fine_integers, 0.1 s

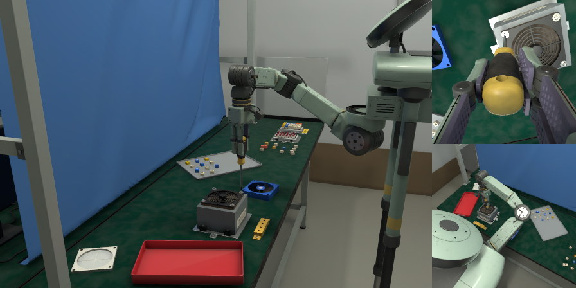R 615 219 271, 0 0 -100, 34 94 0, 30. Base. Camera 257 1463 712, 32 -89 -31, -94 -33 -2
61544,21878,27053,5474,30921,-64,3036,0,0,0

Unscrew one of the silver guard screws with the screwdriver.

61444,21877,27053,13426,28418,66,2133,16,-11,-1
